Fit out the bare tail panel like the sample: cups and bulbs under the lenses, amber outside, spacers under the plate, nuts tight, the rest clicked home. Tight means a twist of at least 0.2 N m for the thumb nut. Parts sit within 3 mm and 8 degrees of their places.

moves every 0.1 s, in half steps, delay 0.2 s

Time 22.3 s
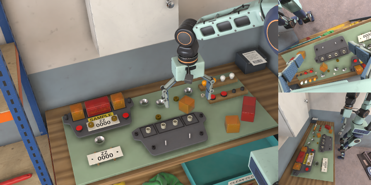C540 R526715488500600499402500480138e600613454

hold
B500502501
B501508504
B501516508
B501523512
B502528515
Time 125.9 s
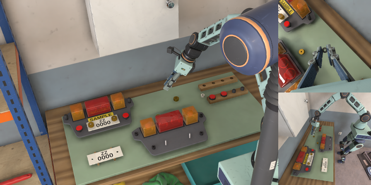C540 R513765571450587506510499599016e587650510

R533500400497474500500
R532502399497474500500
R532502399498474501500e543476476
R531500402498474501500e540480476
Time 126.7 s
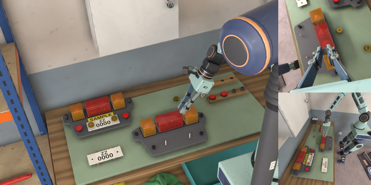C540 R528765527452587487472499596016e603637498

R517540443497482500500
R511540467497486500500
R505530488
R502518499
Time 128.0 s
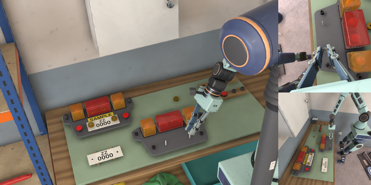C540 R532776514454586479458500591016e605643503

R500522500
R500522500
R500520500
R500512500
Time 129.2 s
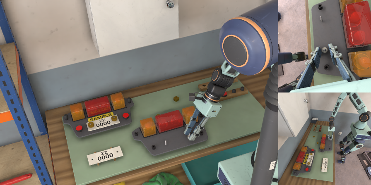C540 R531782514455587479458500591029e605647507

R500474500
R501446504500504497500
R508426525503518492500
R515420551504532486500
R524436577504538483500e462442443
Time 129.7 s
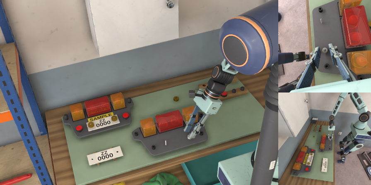C540 R532775515456588481461500592030e603638499

R528462597504540480503e457468468
R532484607504540480500
R532494604501538480500
R533498606500538479500
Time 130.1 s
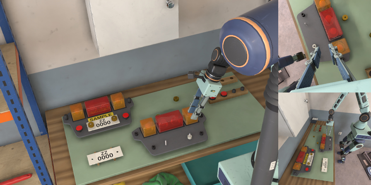C540 R538763535466594497492500600033e594630491

R535500607499540480500
R535502607499540480500
R535504607499540480500
R533512606496540480500
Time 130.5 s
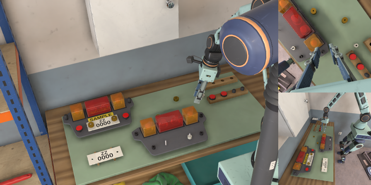C540 R544763556478598503518501598033e582634496

R532522602494538481500
R527540583496536483500e462578557
R520554560495532485500e471576549
R511552531496520490500
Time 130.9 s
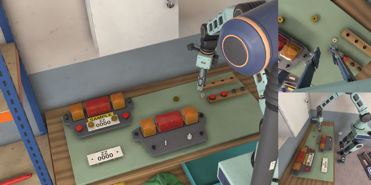C540 R552767580495600502549501587033e573649507

R505538512499510496500
R501522502
R500510500
hold
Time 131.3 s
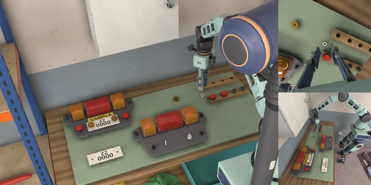C540 R553776584500600500557501582033e570658512

hold
hold
R503522500
R503546500
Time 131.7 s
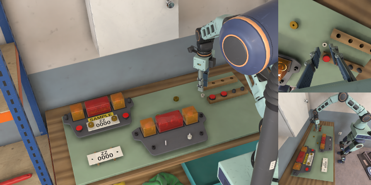C540 R553776584500600500557500582033e570658512

R503554500
R500544500
R500528500
R500514500
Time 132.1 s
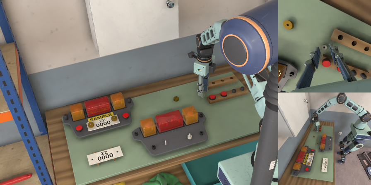C540 R553787584500600500557500582033e569664515

R500506500
hold
hold
R500500500499500498481
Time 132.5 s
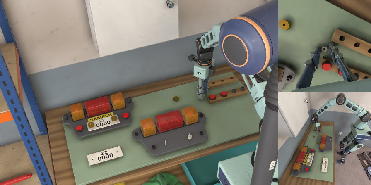C540 R553788584500600500557500582033e569665516

hold
hold
hold
hold
hold
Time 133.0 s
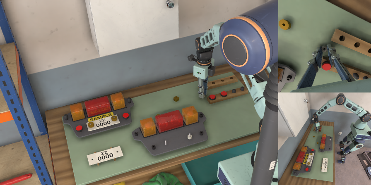C540 R553788584500600500557500582017e569665516

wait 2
R499470498500496500500
R496440495500488500500
R489418481500478500500
R480412464500468500500
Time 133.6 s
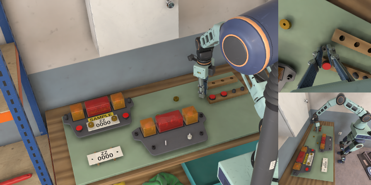C540 R553782584500600500554500584017e569661514

R467424447500464500500
R456446430497464500500e501438455
R448470418497464500500e496448456
R444488414499462498500e488458458
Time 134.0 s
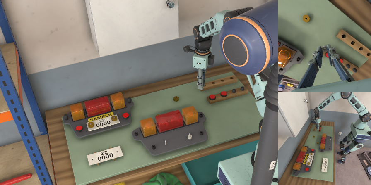C540 R548767574500600501534499594017e569645504

R441498411499462498500
R441500411497464500500
R440500409497464500500
R441500411500462500500
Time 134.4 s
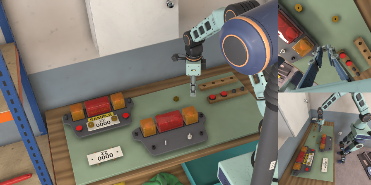C540 R536764555500600501506499600017e566637494

R443500409500462500500
R444500411497464500500
R443500412497464500500
R441502411498464501500
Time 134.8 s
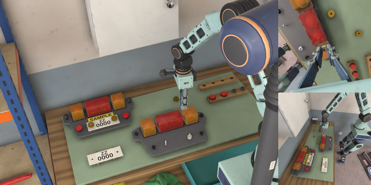C540 R522764533500600501474499597017e562631486

R443506409500464500500e482492476
R445514412499464498500
R453526427498466501500
R462536443498472501500
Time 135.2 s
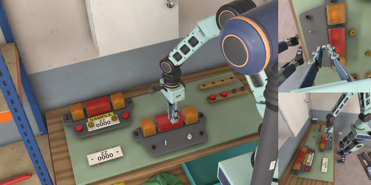C540 R511765515500600501451499587017e557629480

R480536467498482501500
R491530487500492500500
R499518498
R500508500
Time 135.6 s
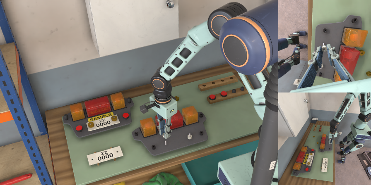C540 R504772505500600500436500577017e551633480

hold
hold
R504506502
R508510501
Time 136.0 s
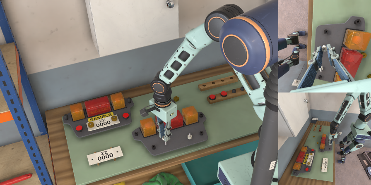C540 R504774505500600500436500577017e551633480

R507514502
R504514502
R500516500
R499518498
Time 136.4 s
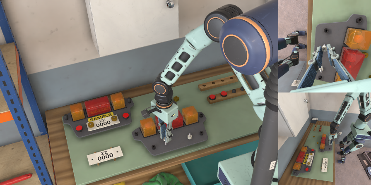C540 R506776505500600500436500577017e550634482

R500522500500498500500
R500522500
R500522500
R500518500
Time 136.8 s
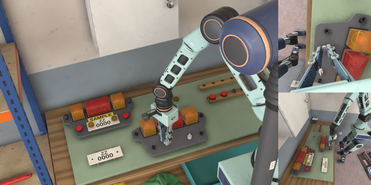C540 R505782505500600500436500576017e548637483

R500510500
hold
hold
R500502500500500500512
hold
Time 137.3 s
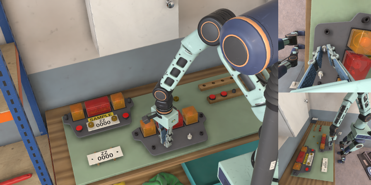C540 R505783505500600500436500576017e546638484

hold
R500500500
hold
hold
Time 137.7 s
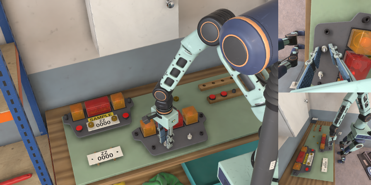C540 R505783505500600500436500576029e546638484

R497476500
R487454498500502500508
R455452494500508500500
R420464490500514500515
R402478487499518498500e461520489
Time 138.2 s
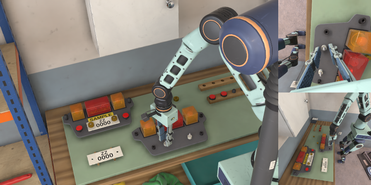C540 R503777505500600500437500577033e547635481

R398486485500518500507
R399490487501518502500
R396492487501518502508
R396494487498518501500
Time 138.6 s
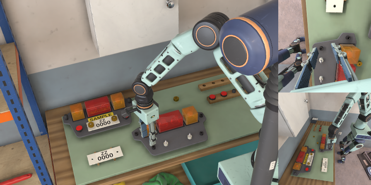C540 R482772502500600500447500585051e537641478

R397496488498516501509
R398498485501516502500
R398500485501516502507
R411508489501516502500
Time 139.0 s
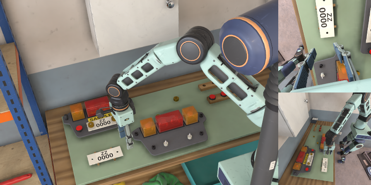C540 R459771499501600499459501591066e525652474

R430516492503512503500
R456520495503508503500
R480520499
R493516501
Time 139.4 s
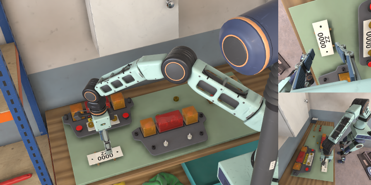C540 R442774496501600500469500595071e515664471

hold
hold
R500500500
Re505500509
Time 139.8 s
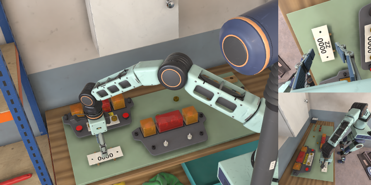C540 R440776496500600500470500595071e514666471

hold
hold
R506524500
R508544501
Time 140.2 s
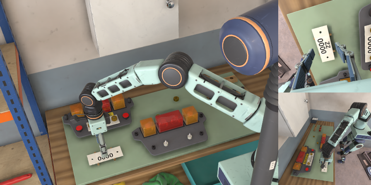C540 R440776496500600500470500595071e515666472

R506550500
R501542502
R500528500
R500516500
